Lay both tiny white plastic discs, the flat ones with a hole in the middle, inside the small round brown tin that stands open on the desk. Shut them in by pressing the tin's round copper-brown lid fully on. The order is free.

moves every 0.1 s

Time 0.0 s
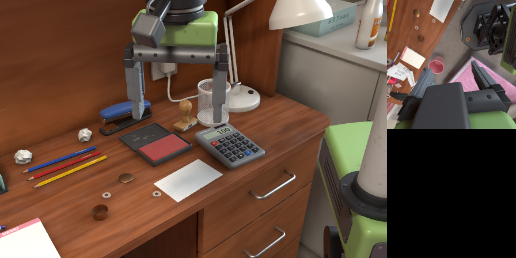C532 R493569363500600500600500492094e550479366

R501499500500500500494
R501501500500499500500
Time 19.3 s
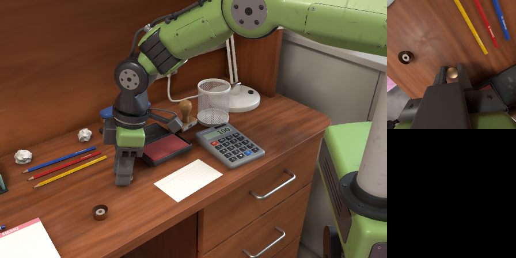C532 R461633410480598494474500596029e522538393

R500485497
R498481489
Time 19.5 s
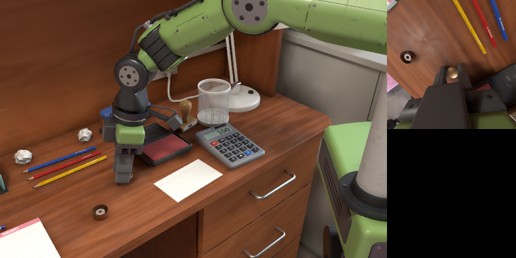C532 R461631410480598494474500596029e522536393

R495483478
R491489463
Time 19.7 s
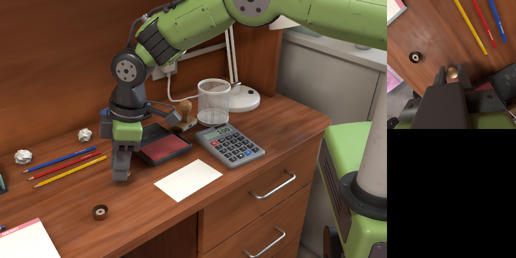C532 R460627406480598494474500596029e521533391

R488495452
R486500449
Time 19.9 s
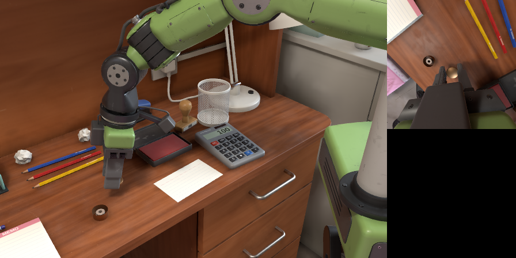C532 R458627400480598494474500596029e520531385

R488502455
R493503469
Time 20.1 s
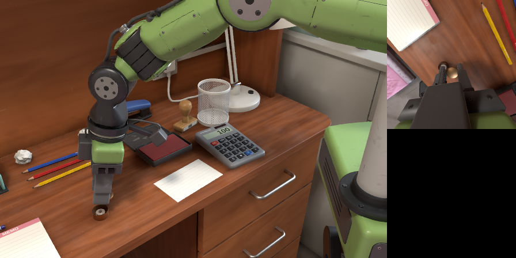C532 R454627387481598495474500596029e518532379

R497503484
hold
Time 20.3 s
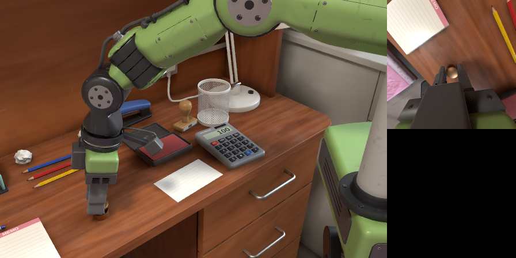C532 R453628384481598495474500596029e517532377

hold
hold
